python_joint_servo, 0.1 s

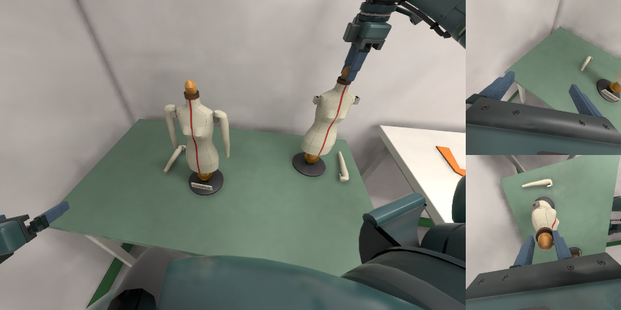R joints 118 62 -101 62 -85 108 119, 480 -520 1103, 0 0 -100, -86 50 0, 37. L joints -9 31 13 136 -149 71 10, 442 314 927, 82 -8 -57, -9 -100 1, 110. Torso joints 371. Base. Head -21 45. Camera 105 -29 1302, 66 -25 -71, -36 -93 0
right.servo_j([2.054, 1.090, -1.766, 1.078, -1.486, 1.877, 2.077])
right.gripper.move(0.037)
left.servo_j([-0.164, 0.536, 0.230, 2.381, -2.604, 1.241, 0.181])
left.gripper.move(0.110)
torso.move(0.371)
base.move(0.000, 0.000, 0.000)
head.move(-0.366, 0.784)

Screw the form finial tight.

right.servo_j([2.038, 1.092, -1.741, 1.081, -1.499, 1.885, 1.581])
